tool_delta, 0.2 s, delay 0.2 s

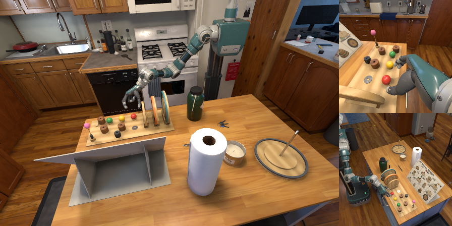R -258 581 783, 2 80 -60, -100 0 -4, 68, tips 15 5 125, 24 88 125, 6 88 125, -10 40 66, -21 39 60. Base. Camera 667, -2 64 77, 100 4 0

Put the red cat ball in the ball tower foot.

R497498520500499500491t500504500i500495500m500495500l500500500 B500500500
